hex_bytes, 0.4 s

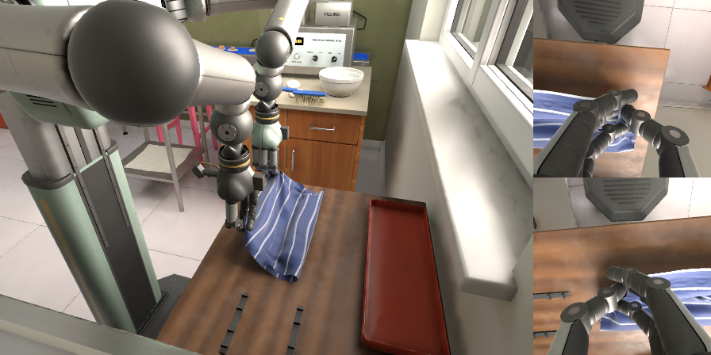R -68 477 543, 0 100 1, 29 -1 96, 0, tips 0 -4 143, 23 -8 142, 0 12 149, -23 -5 143. L -5 477 751, 0 100 0, 28 0 96, 0, tips 0 7 142, 23 8 142, 0 -9 147, -23 4 143. Base. Camera 557, -1 55 83, 100 2 0

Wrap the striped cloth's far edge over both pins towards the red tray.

55680663780B7F07FFFFF8008008008008008008008008008008008005567F3637800800800FFF800800800800800800800800800800800800800800800
